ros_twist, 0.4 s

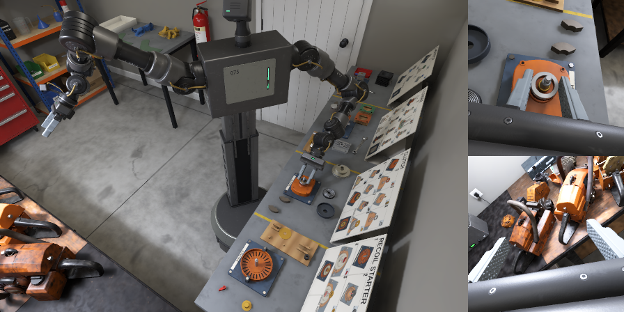R 105 -813 468, 42 -75 -51, -91 -33 -26, 110. L 353 190 71, 47 -62 -63, -80 -60 0, 37. Base. Camera 1098 -299 1100, -69 15 -71, 27 96 -6

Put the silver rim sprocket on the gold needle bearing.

right_twist: {linear: {x: 0.000, y: 0.000, z: 0.000}, angular: {x: 0.00, y: 0.00, z: 0.00}}
right_gripper: {position: 0.110}
left_twist: {linear: {x: 0.001, y: 0.000, z: -0.015}, angular: {x: 0.00, y: 0.00, z: 0.00}}
left_gripper: {position: 0.027}
cmd_vel: {linear: {x: 0.000, y: 0.000}, angular: {z: 0.000}}
